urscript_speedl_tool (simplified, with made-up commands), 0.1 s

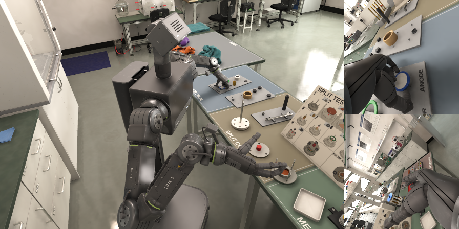R 216 443 406, 91 -5 40, 40 27 -88, 81, tips 13 -10 103, 18 89 104, 3 90 105, -11 90 102, -24 88 86. L 289 841 1380, 0 100 0, -84 0 55, 29, tips 13 -10 91, 13 -68 91, 5 -37 62, -8 -34 56, -18 -33 50. Base. Camera 852, -5 60 80, 100 8 0

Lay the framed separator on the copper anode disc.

right: speedl(in_tool([0.000, 0.000, 0.000, 0.00, 0.00, 0.00]), a=5)
right: rq_move(0)
right: set_thumb([0.000, 0.000, 0.000])
right: set_index([0.000, 0.000, 0.000])
right: set_middle([0.000, 0.000, 0.000])
right: set_ring([0.000, 0.000, 0.000])
right: set_little([0.000, 0.000, 0.000])
left: speedl(in_tool([0.000, 0.000, 0.000, 0.00, 0.00, 0.00]), a=5)
left: rq_move(184)
left: set_thumb([0.010, -0.003, 0.000])
left: set_index([0.000, 0.000, 0.000])
left: set_middle([0.000, 0.000, 0.000])
left: set_ring([0.000, 0.000, 0.000])
left: set_little([0.000, 0.000, 0.000])
set_base([0.000, 0.000, 0.00])
